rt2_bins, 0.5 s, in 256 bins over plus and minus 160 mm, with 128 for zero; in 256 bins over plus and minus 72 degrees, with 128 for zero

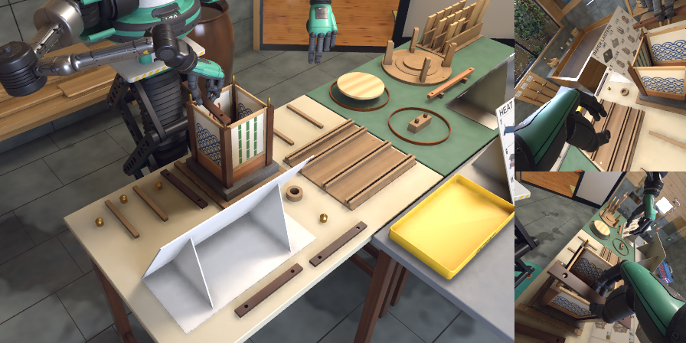R 383 -84 301, -1 1 -100, 4 100 1, 17, tips 15 26 125, 24 58 126, 6 58 126, -10 43 56, -22 42 51. L 435 254 321, 0 0 -100, -76 65 0, 24, tips 15 -27 124, 24 -66 126, 6 -66 125, -10 -41 66, -22 -39 60. Base. Camera 1241 -667 980, -55 49 -67, 66 75 1

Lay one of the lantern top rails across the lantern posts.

0 128 128 127 129 126 130 249 128 128 128 128 128 128 128 128 128 128 128 128 128 128 128 128 128 128 128 128 128 194 128 128 128 128 128 128 128 128 128 128 128 128 128 128 128 128 128 128
